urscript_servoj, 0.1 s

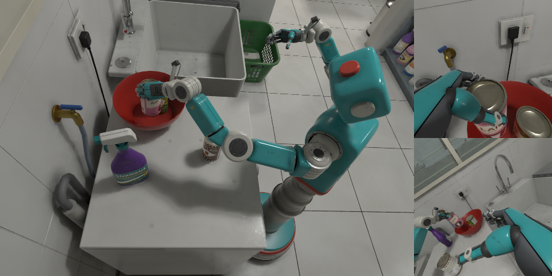R joints 70 50 -23 109 -83 59 -96, 376 -86 1135, -6 99 -13, 99 4 -12, 63, tips 10 -8 81, 14 69 82, 3 70 83, -8 70 80, -19 69 68. L joints 97 42 -51 51 41 -63 77, 546 325 1070, 66 -28 -70, -47 -88 -10, 59, tips 10 6 81, 14 -63 83, 3 -64 83, -8 -63 80, -18 -60 72. Torso joints 295. Camera 68 644 1676, 32 -44 -84, -71 -69 10
servoj([1.2256, 0.8784, -0.4026, 1.9000, -1.4500, 1.0271, -1.6787]) # right
rq_move(0) # right
set_thumb([0.010, -0.008, 0.081]) # right
set_index([0.014, 0.069, 0.082]) # right
set_middle([0.003, 0.070, 0.083]) # right
set_ring([-0.008, 0.070, 0.080]) # right
set_little([-0.019, 0.069, 0.068]) # right
servoj([1.6894, 0.7302, -0.8900, 0.8882, 0.7138, -1.0936, 1.3408]) # left
rq_move(16) # left
set_thumb([0.010, 0.006, 0.081]) # left
set_index([0.014, -0.063, 0.083]) # left
set_middle([0.003, -0.064, 0.083]) # left
set_ring([-0.008, -0.063, 0.080]) # left
set_little([-0.018, -0.060, 0.072]) # left
set_torso([0.295])

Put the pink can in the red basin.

servoj([1.2257, 0.8779, -0.4028, 1.8989, -1.4499, 1.0273, -1.6794]) # right
servoj([1.5961, 0.6865, -0.9013, 0.8142, 0.6707, -0.9710, 1.3582]) # left
rq_move(77) # left
set_thumb([0.008, -0.006, 0.082]) # left
set_index([0.014, -0.052, 0.084]) # left
set_middle([0.003, -0.053, 0.083]) # left
set_ring([-0.007, -0.057, 0.080]) # left
set_little([-0.018, -0.059, 0.072]) # left
